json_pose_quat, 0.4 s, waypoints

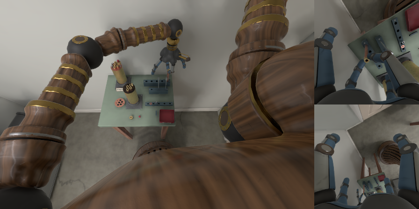R 108 -751 427, 0 0 -100, 0 100 0, 195, tips 0 -110 179, 109 0 179, 0 109 179, -109 0 179. L 596 -317 181, -1 1 -100, -99 12 1, 13, tips 0 16 178, 115 0 177, 1 -17 178, -116 0 177. Base. Camera 93 -28 828, 39 -16 -91, -37 -93 0
{"right": {"position": [0.108, -0.751, 0.427], "rotation": [0.001, 0.000, -1.000, -0.001], "gripper": 0.195, "thumb": [0.000, -0.110, 0.179], "index": [0.109, 0.000, 0.179], "middle": [0.000, 0.109, 0.179], "ring": [-0.109, 0.000, 0.179]}, "left": {"position": [0.596, -0.317, 0.181], "rotation": [0.000, 0.662, -0.750, -0.009], "gripper": 0.013, "thumb": [0.000, 0.016, 0.178], "index": [0.115, 0.000, 0.177], "middle": [0.001, -0.017, 0.178], "ring": [-0.116, 0.000, 0.177]}, "base": [0.000, 0.000, 0.000]}

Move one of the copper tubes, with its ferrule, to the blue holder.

{"left": {"position": [0.596, -0.317, 0.180], "gripper": 0.028, "thumb": [0.000, 0.024, 0.179], "index": [0.135, 0.000, 0.166], "middle": [0.001, -0.023, 0.178], "ring": [-0.133, 0.000, 0.168]}}
